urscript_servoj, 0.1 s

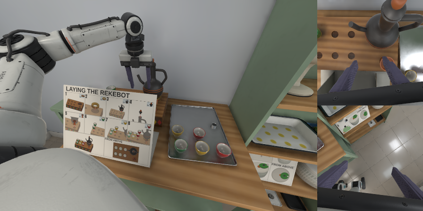R joints 144 68 -104 119 -68 106 -114, 365 -321 316, 25 -7 -97, -26 -97 0, 128. L joints 129 67 -116 89 94 -95 57, 485 469 228, 16 13 -98, 62 -79 0, 72. Torso joints 394. Base. Head 40 37. Camera 136 56 498, 61 52 -60, 65 -76 0
servoj([2.5153, 1.1837, -1.8119, 2.0743, -1.1933, 1.8531, -1.9899]) # right
rq_move(0) # right
servoj([2.2539, 1.1674, -2.0188, 1.5520, 1.6477, -1.6568, 0.9886]) # left
rq_move(112) # left
set_torso([0.394])
set_base([0.000, 0.000, 0.0000])
set_head([0.7020, 0.6392])

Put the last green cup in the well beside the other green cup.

servoj([2.5148, 1.1855, -1.8121, 2.0751, -1.1939, 1.8523, -1.9907]) # right
servoj([2.2090, 1.0892, -2.0001, 1.5902, 1.7184, -1.6288, 1.0209]) # left
set_base([0.000, 0.000, -0.0001])
